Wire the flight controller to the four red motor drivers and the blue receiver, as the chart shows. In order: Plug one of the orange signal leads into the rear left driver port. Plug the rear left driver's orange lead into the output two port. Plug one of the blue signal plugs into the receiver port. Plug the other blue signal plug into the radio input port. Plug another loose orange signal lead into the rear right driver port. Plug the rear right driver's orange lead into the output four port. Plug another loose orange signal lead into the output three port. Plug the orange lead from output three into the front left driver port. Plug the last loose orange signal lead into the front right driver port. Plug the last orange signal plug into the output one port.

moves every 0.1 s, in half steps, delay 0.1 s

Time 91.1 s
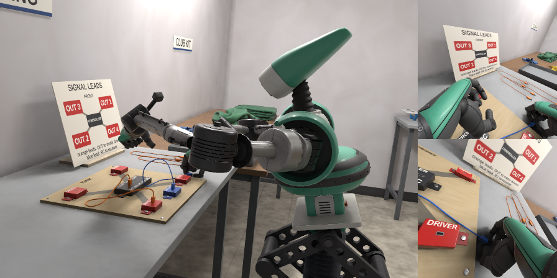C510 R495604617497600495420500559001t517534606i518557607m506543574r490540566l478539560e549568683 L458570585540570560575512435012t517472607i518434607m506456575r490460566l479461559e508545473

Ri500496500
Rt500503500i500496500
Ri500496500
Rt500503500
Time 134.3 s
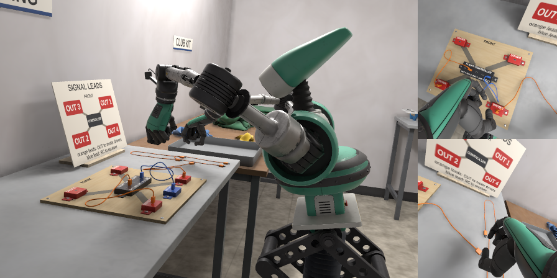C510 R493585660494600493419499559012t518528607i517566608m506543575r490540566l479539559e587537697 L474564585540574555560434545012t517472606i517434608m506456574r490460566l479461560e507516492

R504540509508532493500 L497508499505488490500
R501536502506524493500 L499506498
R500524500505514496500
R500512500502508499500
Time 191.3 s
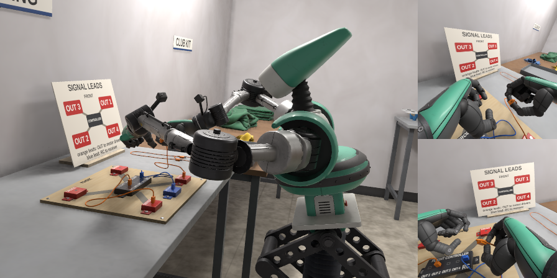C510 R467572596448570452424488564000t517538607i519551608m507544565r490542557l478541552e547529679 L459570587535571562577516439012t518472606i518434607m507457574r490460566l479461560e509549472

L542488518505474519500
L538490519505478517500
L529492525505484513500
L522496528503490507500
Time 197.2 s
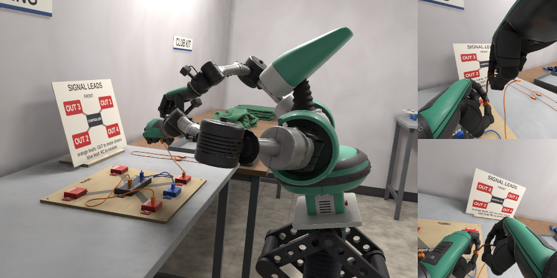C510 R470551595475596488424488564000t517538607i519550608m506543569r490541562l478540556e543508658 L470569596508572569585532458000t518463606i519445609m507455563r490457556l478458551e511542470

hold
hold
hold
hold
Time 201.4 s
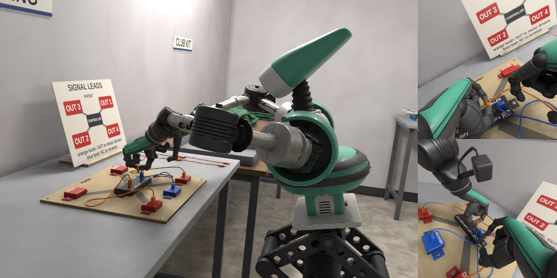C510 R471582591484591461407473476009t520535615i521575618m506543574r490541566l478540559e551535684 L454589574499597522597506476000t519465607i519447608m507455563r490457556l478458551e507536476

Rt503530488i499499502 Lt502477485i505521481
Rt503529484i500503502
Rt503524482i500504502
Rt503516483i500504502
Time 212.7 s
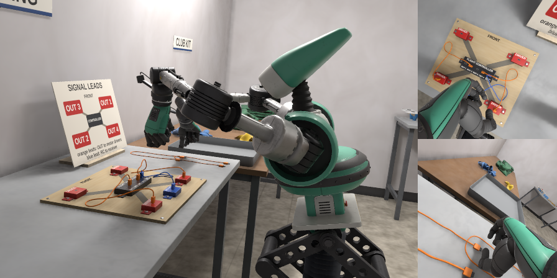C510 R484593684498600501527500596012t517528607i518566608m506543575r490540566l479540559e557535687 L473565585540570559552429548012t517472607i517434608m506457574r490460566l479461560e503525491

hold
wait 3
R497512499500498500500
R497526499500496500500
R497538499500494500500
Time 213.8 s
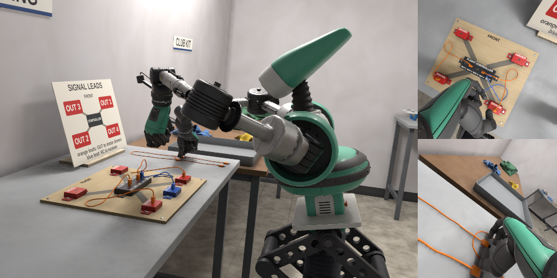C510 R483603684498600501523500597012t517528607i518566608m506543575r490540566l479540559e556538688 L473566585540570559552429548012t517472607i517434608m506457574r490460566l479461560e503525491

R500512500
hold
hold
hold
Rt500505501i500496501
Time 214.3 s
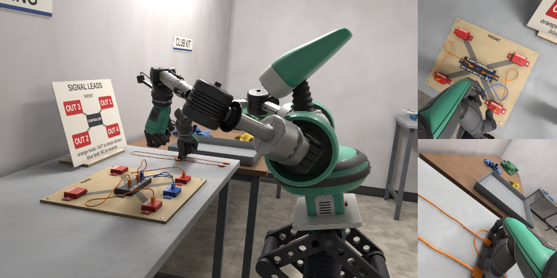C510 R483605684497600501523500597012t517528606i518566607m506543575r490540566l479540559e556539688 L473566585540570559552429548012t517472607i517434608m506457574r490460566l479461560e503525491

hold
R500504500500500500500i500495500
Ri501495500
Ri501495500
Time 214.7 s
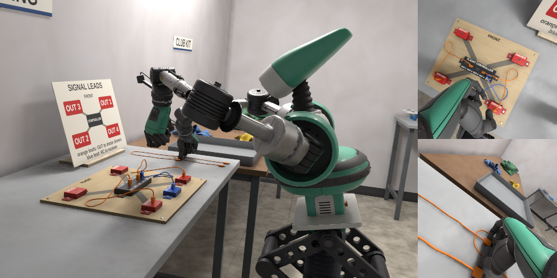C510 R482604684497600501522500597006t517532606i518562608m506543575r490540566l479540559e556539688 L473566585540570559552429548012t517472607i517434608m506457574r490460566l479461560e503525491

R503506501t501502500i501495500
Rt500503500i500495500
Rt501500500i499500500
Rt500502499i500497499m500500499r500500499
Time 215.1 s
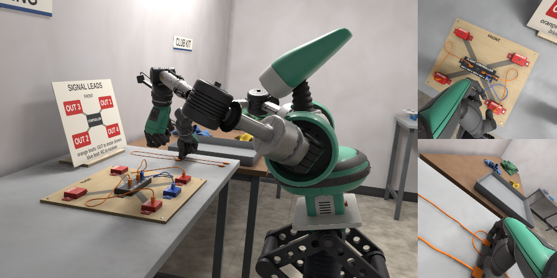C510 R482604684497600501523500597003t517533607i518558608m506543575r490540566l479540559e556539688 L473566585540570559552429548012t517472607i517434608m506457574r490460566l479461560e503525491

Rt501506497i501494497m500500497r500500497l500500497
Rt501508497i501492497
Rm500500497r500500497
Rm500500497r500500497l501500498
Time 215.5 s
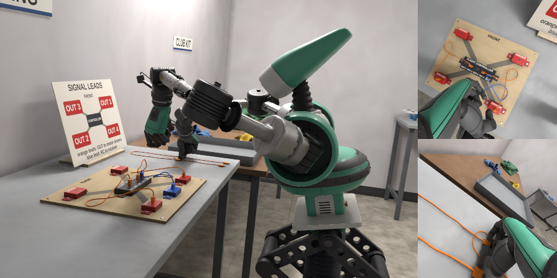C510 R483605684497600501522500597002t517534606i518558607m506543572r490540564l479540557e556539688 L473566585540570559552429548012t517472607i517434608m506457574r490460566l479461560e503525491

Rm500500497r500500497l501501498
Rm500500497r500500497l500501498
hold
Rm500500497r500501497l500500498
R500504500
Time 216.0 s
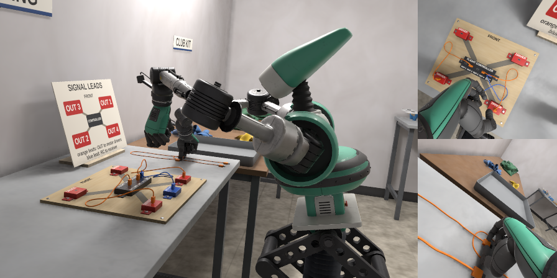C510 R483605684497600501522500597002t517534606i518558608m507543568r490540560l479541554e556539688 L473566585540570559552429548012t517472607i517434608m506457574r490460566l479461560e503525491

R500502500m500500497r500501498l500501498
R500496500
R500486500t501508496m500501498r499501499l500501499
R500474494499498503500 L500498500501500502500
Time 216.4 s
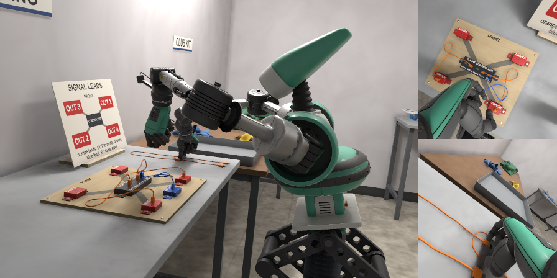C510 R482604684497600501523500597002t517534606i518557608m507544565r490541557l478541552e556539688 L473566585540570559552429548012t517472607i517434608m506457574r490460566l479461560e503525491

R499462481498492505500 L502498499
R497454465497486510500i502492496m500501499r500501499l500500499
R492450447498480516500
R490448435497474520500e518478502
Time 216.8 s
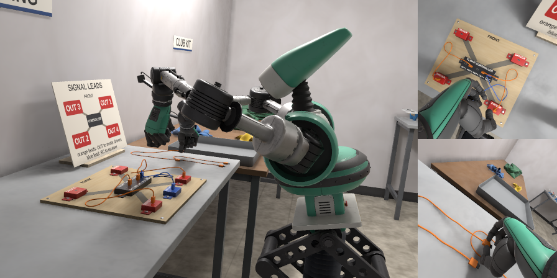C510 R482596679492600499515502599003t518534606i519557608m507545563r490542556l478542551e558536688 L473565585540570560553430547012t517472607i517434608m506457574r490460566l479461560e503525490

R488448427495470521500
R490448425495470521500
R490454425495470521500
R486462422496470523500
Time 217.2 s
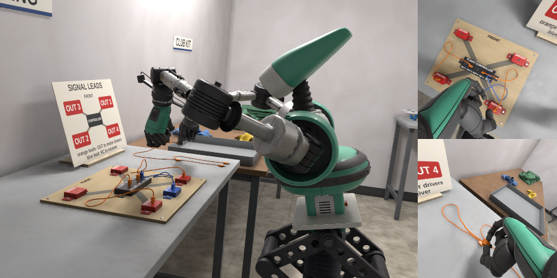C510 R479585663477597493493505600003t518534606i520557608m507545563r490542556l478542551e561532689 L473565585540570560553429547012t517472607i517434608m506457574r490460566l479461560e503524490

R487474417495470521500
R488480415495470521500
R487486413495468521500e491494493
R484490412496468523500e487492490 Le503492501
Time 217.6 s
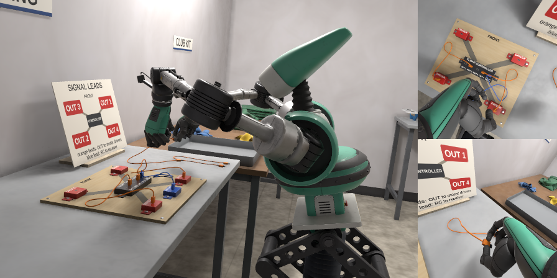C510 R475579645464592484470505595003t518534606i520557608m507545563r490542556l478542551e560531688 L473566585540570560553429547012t517472607i517434608m506457574r490460566l479461560e503524490

R484490412496470523500e483494490
R485488413494470524500e480500487
R487490413494470522500e480498487
R484490412495468521500e475504486
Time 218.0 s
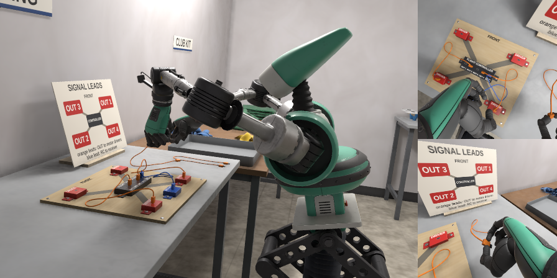C510 R472577625454584472449501586003t518534606i520557608m507545563r490542556l478542551e557530686 L473566585540570560553430547012t517472607i517434608m506457574r490460566l479461560e503524490

R484486412496468523500e474502484
R486490415496470523500
R486492420495472521500
R486492432496476517500
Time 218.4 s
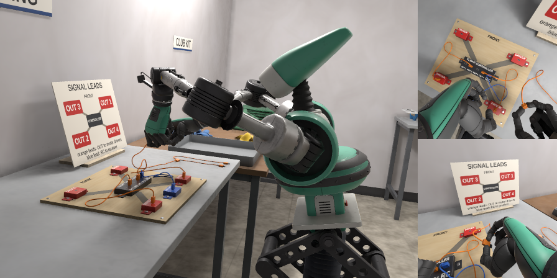C510 R468574606449576459432493573003t518534606i520557608m507545563r490542556l478542551e551530682 L473566585540570560553430547012t517472607i517434608m506457574r490460566l479461560e503523490

R492494452496482512500
R495496472497490510500
hold
R501498497
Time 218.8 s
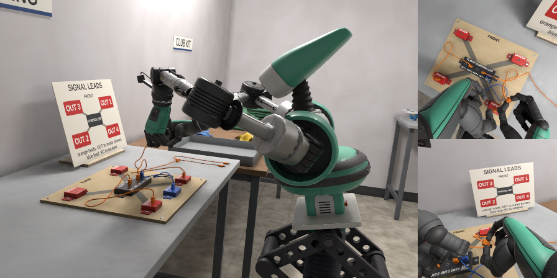C510 R466573597448571452425488565003t518534606i520557608m507545563r490542556l478542551e547532679 L473566585540570560553430547012t517472607i517434608m506457574r490460566l479461560e503523490

hold
hold
hold
hold
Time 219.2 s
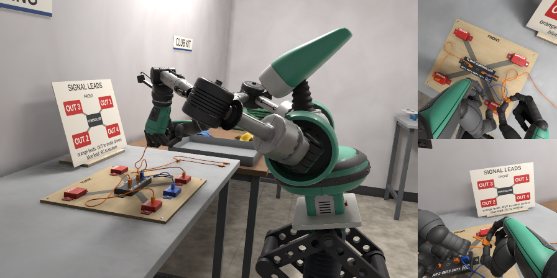C510 R467573597447570452425488565003t517534606i520557608m507545563r490542556l478542551e546532679 L473566585540570560553429547012t517472607i517434608m506457574r490460566l479461560e503523490

hold
hold
hold
hold
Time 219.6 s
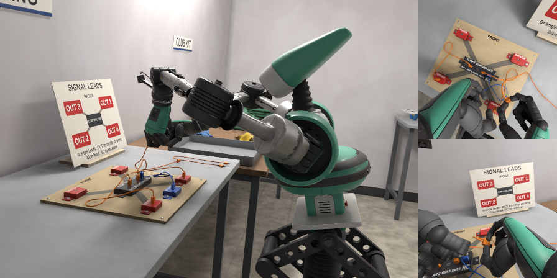C510 R467573597447570452425488565003t517534606i520557608m507545563r490542556l478542551e546532679 L473566585540570560553429547012t517472607i517434608m506457574r490460566l479461560e503523490

R500500500
Rt502508496r500501500
hold
hold
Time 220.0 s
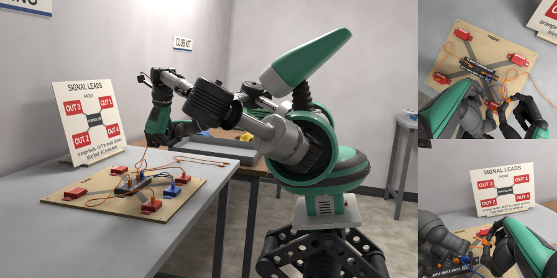C510 R467573597447570452425488565003t518534606i520557608m507545563r490543556l478542551e546532679 L473566585540570560553429547012t517472607i517434608m506457574r490460566l479461560e503523490

L501500502
L498504512500496500500
L494510524503492501500
L489516537503490503500
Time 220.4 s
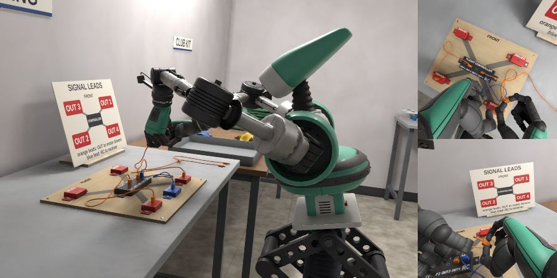C510 R467573597447570452425488565003t518534606i520557608m507545563r490543556l478542551e546532679 L473566587539570561552429548012t517472607i517434608m506457574r490460566l479461560e503523491

L487518544503488503500
L489518543503490501500
L491516536503494501500
L494512524
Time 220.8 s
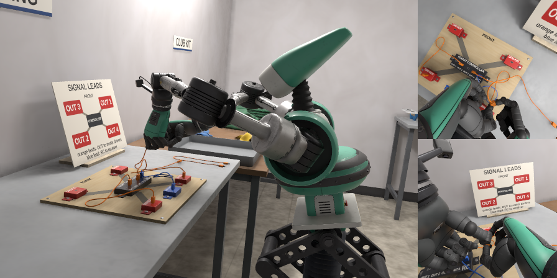C510 R467573597447570452425488565003t518534606i520557608m507545563r490543556l478542551e546532679 L470570595533569565549429550012t517472607i517434608m506457574r490460566l479461560e500524497

L499508513
L502504506
hold
hold
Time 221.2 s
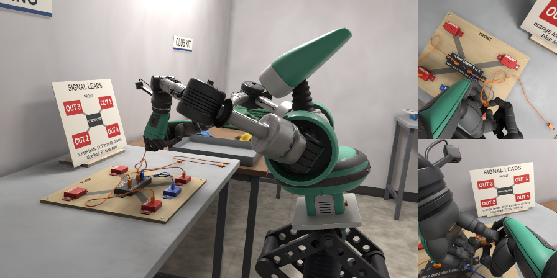C510 R467573597447570452425488565003t518534606i520557608m507545563r490543556l478542551e546532679 L469572598533569565549429550012t517472607i517434608m506457574r490460566l479461560e499525500

L500498500
hold
Lt500496500i500504500
L503500501i501505500
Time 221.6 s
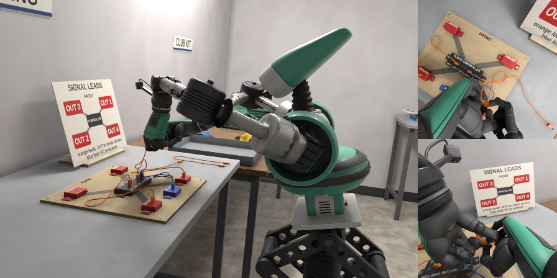C510 R467573597447570452425488565003t518534606i520557608m507545563r490543556l478542551e546532679 L469572598533568565549429550012t517472607i517434608m506457574r490460566l479461560e499524500

L503502501
Lt500498500i501505500
L500500500t500498500i500505500
Lt500498500i500505500
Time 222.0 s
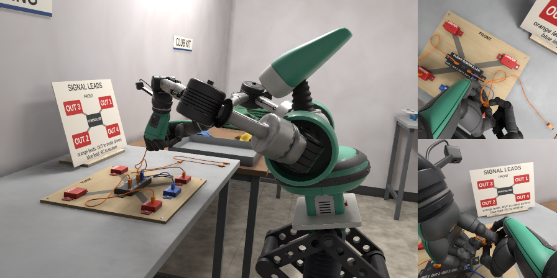C510 R467573597447570452425488565003t518534606i520557608m507545563r490543556l478542551e546532679 L470572598533569565549429550004t517468607i519440608m506457574r490460566l479461560e499525500

Lt500497500i500505500
Lt500497500i500500499
Lt500497500i500499500
Lt500497500
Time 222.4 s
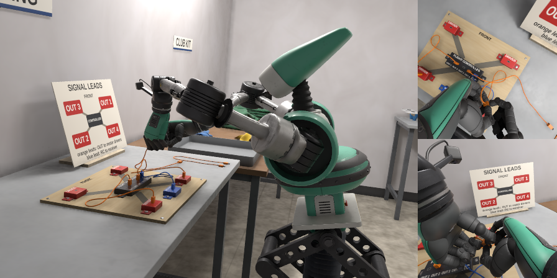C510 R467573597447570452425488565003t518534606i520557608m507545563r490543556l478542551e546532679 L469572598533568565549429550000t518464607i518442608m506457574r490460566l479461560e499525500

Lt500497499
Lt500497500
Lt501495496i501507496m500500499r500500499l500500499
Lt502488491i503514491m500500497r500500497l500500497
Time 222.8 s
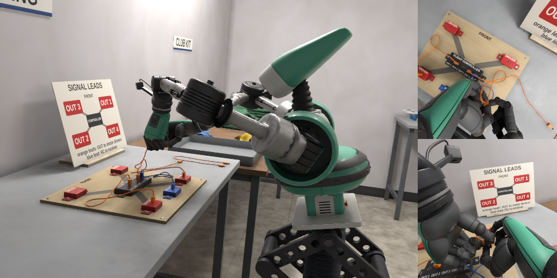C510 R466573597447570452425488565003t518534606i520557608m507545563r490543556l478542551e546532679 L469572598533568565549429550000t517462607i518441608m506457574r490460566l479461560e499525500

Lt502485489i503516489l501500497
Lm500500497r500500497
Lt502484490i504517490m500500497r500500497l501499497
Lm501500497r500500497
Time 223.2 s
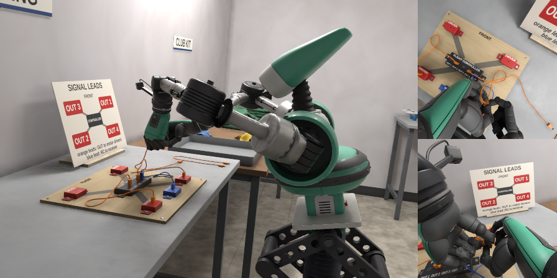C510 R466573597447570452425488565002t519534606i520557608m507545563r490543556l478542551e546532679 L470572598533569565549429550000t518462606i520443607m506457570r490460563l479461557e499525500

Rt501506497i500493496 Lm501500497r500500497
Rt501503499i500497498 Lm500500497r500500497l500500498
R501498502t500499500i501500500
Ri501501500 Li504516488m500500497r500499497l500500498
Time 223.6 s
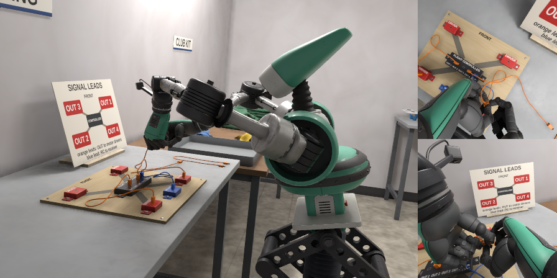C510 R466573597447570452425488565003t519534606i519558608m507545563r490543556l478542551e546532679 L469572598533569565549429550000t518462606i518444608m507457566r491460559l479460553e499525500

Rt500498500i500502500
Rt500497501i500502500
Rt500495500i500505500m500500501 Lm500499499r499499499l500499499
Rt499490500i499510500m500499505r500500503l500499501
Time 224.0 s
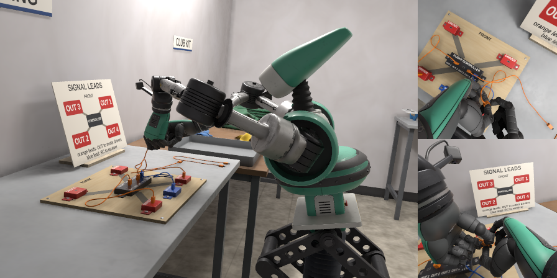C510 R467572597447570452425488565007t519531606i519560608m507545563r490543556l478542551e547532679 L469572598533569565549429550000t518462606i518444608m507457564r491459557l479460552e499525500

Rt498487501i497515499m500500506r500498506l501498505
Rt496487505i496517503m500500506r500499504l500498504 Lm500499499r500498499l500499499
Rt496488507i497513506m500500505r500498505l501498504
Rm500499505r500498504l501499505
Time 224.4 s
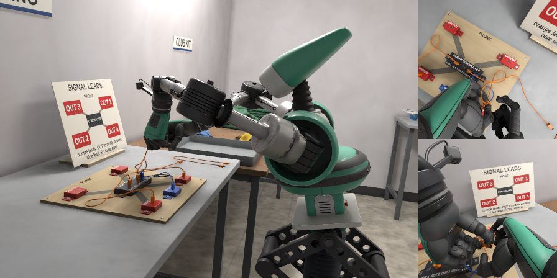C510 R466572597447570452425488565030t516517609i516578610m507545570r490542561l478540555e547532679 L469572598533569565549429550000t518462606i518444608m507455563r490458556l478459551e499525500

Rl501500504
Rr500500502
Rt501500500
Rr500500501
hold
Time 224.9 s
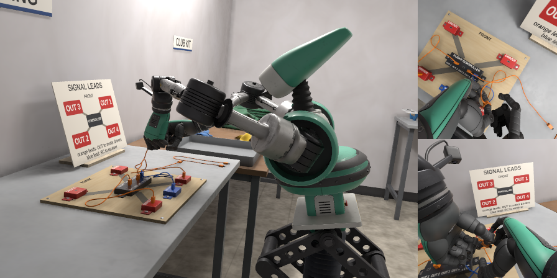C510 R466572597447570452425488565037t515511613i515583614m507544574r490540565l479539559e547532679 L469572598533568565549429550000t518462606i518444608m507455563r490457556l478458550e499525500

R507498506
R514496514
R525492526
R536488537
R541488544502498499500e557498536 L499500496499504503500
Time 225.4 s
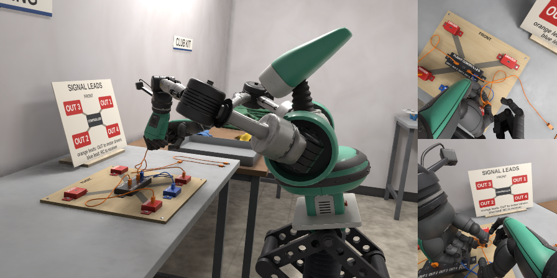C510 R469572600447570452425488565037t515511613i515583614m507544574r490540566l479539559e550532682 L469572598533568565549429550000t518462606i518444608m507455563r490457556l478458550e499525500

R543488543m500500501 L496500491496508506500
R533492528504492499500 L490502480494514511500
R519498510508484499500 L485504474493520516500
R502506488513476499500 L481504469492524518500
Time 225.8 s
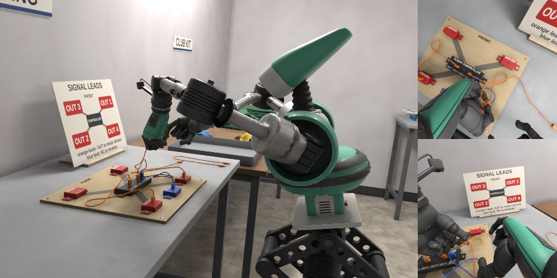C510 R478569608449571452423487563037t515511613i515583614m507544574r490540566l479539559e562533690 L468572596533572561555432549000t518462606i518444608m507455562r490457556l478458550e499525499

R488510470516470502500 L480504465491526521500e507498480
R482512460518466502500 L480506465492528523500t501483489i504518487e512492476
R483512457518466502500 L480506465492528523500t502481487i505519485e509500475
R484514459518466502500 L482506466491528521500t502479485i505521483e509502475
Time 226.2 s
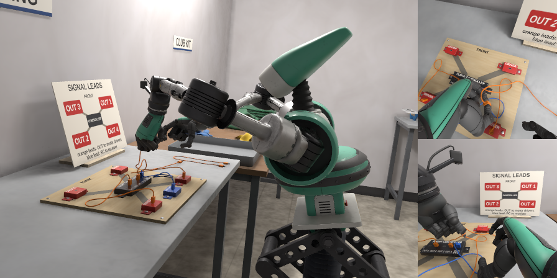C510 R476572603458576450412481544037t515511613i515583614m507544575r490540566l479539559e561533689 L464574589533580551573445540000t518462606i518444608m507455562r490457556l478458550e501524495

R484512459518466502500 L482504466491526521500e508506476
R484512459518466502500 L482506466491526521500e509504475
R483510457516466502500 L482506464491528521500
R482514460516466502500 L484506465491528521500
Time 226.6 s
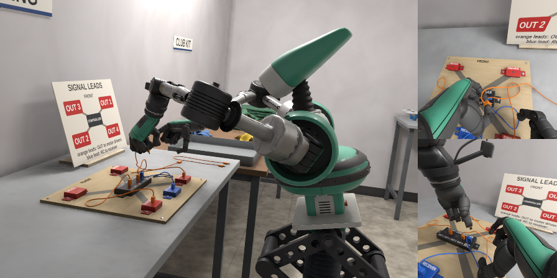C510 R473575594470583452405475517037t515511613i515583614m507544575r490540566l479539559e555530685 L460575581529587539587459527000t518462606i519444608m507455562r490457556l478458550e503525490

R482514460518466502500 L482506466491526521500
R487516467518468502500 L482506466491526521500
R490520474515470500500e482476475 L483506464491528521500
R494520485512476502500 L485508467491528521500
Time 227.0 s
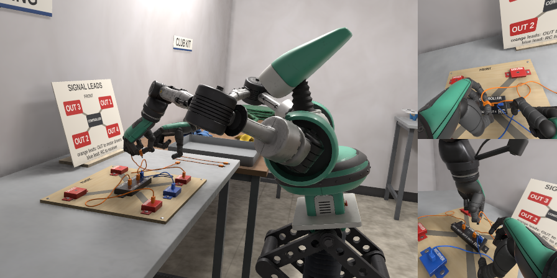C510 R470578586481588457404474490037t515511613i515583614m507544575r490540566l479539559e549527679 L456577573522594527596475510000t518462606i519444608m507455562r490457556l478458550e505527484

R497514493509482501500 L486512471491528521500
R499508498 L492520480491526521500
R500502500 L496528489491526521500
L500534496491526521500
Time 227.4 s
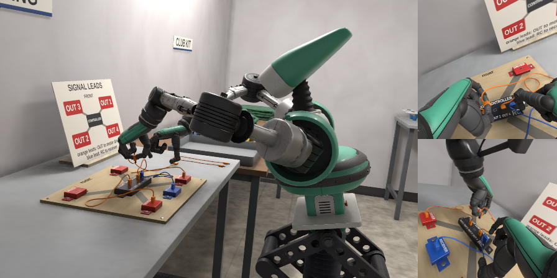C510 R469582584486591461406475475037t515511613i515583614m507544575r490540566l479539559e547524676 L452580567512598517599490491000t518462606i519444608m507455562r490457556l478458550e508530477

L502534499493526520500e507508486
L502528499495520515500e506506489
L503520501495512510500
L503512501498506505500
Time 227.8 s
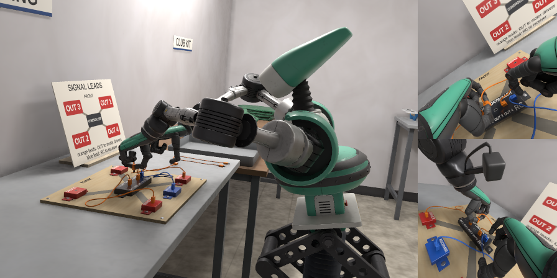C510 R469582584486591461406475475037t515511613i515583614m507544575r490540566l479539559e547524676 L452587566500599511596502473000t518462606i519444608m507455562r490457556l478458550e509532475

hold
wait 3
R502500499
hold
R502500499
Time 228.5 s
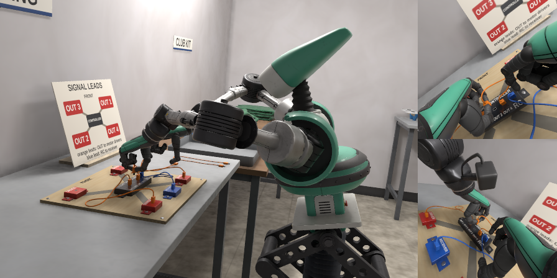C510 R469582584486591461406475475037t515511613i515582614m507544575r490540566l479539559e547524676 L452589566498600510596504471000t518462606i519444608m507455562r490457556l478458550e509533474

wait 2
Rt502500502i503497503
Rt505517502i506493504
Rt506531500i505493504
Rt504532498i502493503
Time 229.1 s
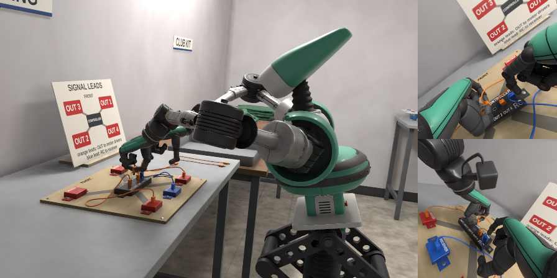C510 R470582584486591461406475475020t519525616i520577618m507544575r490540566l479539559e547525676 L452589566498600510596504471000t518462606i519444608m507455562r490457556l478458550e509533474

Rt503532494i500495503
Rt504531489i500498502
Rt503530486i500502503
Rt503525483i500504502
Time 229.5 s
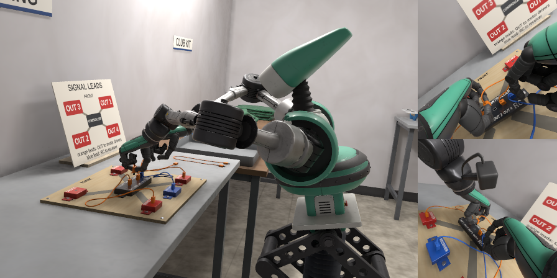C510 R470582584486591461406475475000t523561608i521573621m507544575r490540566l479539559e547525676 L452589566498600510596504471000t518462606i519444608m507455562r490457556l478458550e509533474

Rt503518483i500504502
Rt503512485i500505502
Rt502509488i500503502
Ri500503502
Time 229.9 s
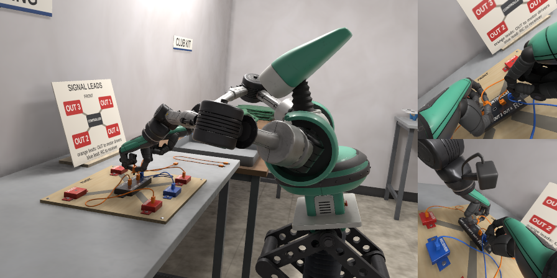C510 R470582584486591461406475475000t526577596i521582624m506545574r490540566l479539559e547525676 L452589566498600510596504471000t518462606i519444608m507455562r490457556l478458550e509533474

Ri500507501
Rt500505493i500502501
Ri500502501
Ri500501501 Lt502480486i505521482
Ri500501501
Ri500502501
